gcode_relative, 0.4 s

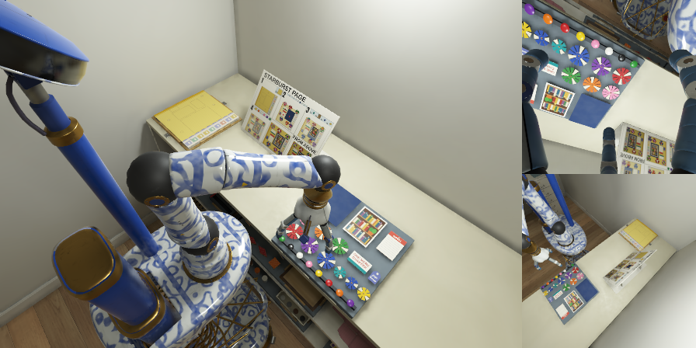R 289 -194 257, 0 0 -100, 3 100 0, 140, tips 0 -78 147, 67 39 147, -67 39 147. Base. Camera -58 -382 983, 42 45 -79, 73 -68 0

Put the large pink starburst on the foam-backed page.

G91 G1 X49.0 Y30.1 Z-68.0 A-0.1 B0.0 C-10.1 S108.8
M100 (thumb) 0.0 8.8 0.2
M100 (index) -12.0 -6.8 0.3
M100 (middle) 12.0 -6.8 0.3
